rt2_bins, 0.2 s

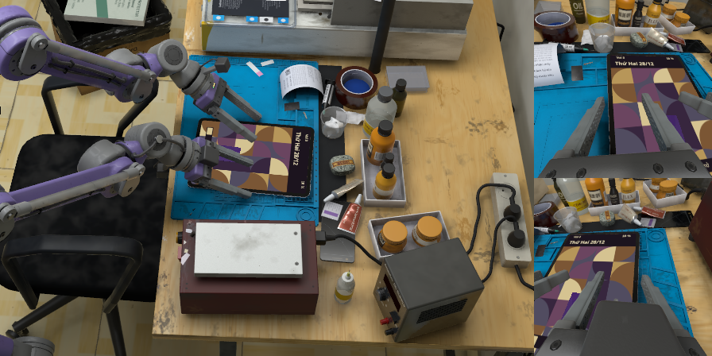R 547 367 31, 79 11 -60, 0 -98 -19, 60. L 557 506 28, 77 -21 -60, -11 -98 19, 60. Camera 560 -623 1455, 2 57 -82, 100 3 4

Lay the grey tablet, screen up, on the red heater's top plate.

0 129 134 127 128 128 128 62 128 123 127 128 128 128 62
